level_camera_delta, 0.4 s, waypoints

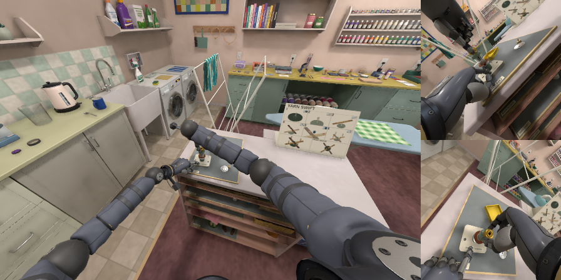R -47 515 548, 0 100 0, 45 0 89, 11, tips 15 28 124, 15 63 125, 6 44 65, -10 41 58, -21 40 52. L -114 625 478, 25 92 31, -56 39 -73, 0, tips 33 -78 95, 29 -110 122, 6 -40 64, -9 -37 59, -22 -37 54. Base. Head -17 40. Camera 629, 0 64 77, 100 0 0

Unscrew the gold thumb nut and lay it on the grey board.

R499502502500403501489t501512497i502487496m500501497r500501498l500500500 L497514497496500504500t500499500i499521504m500500500r500500500l500499500 B500500501 E501500
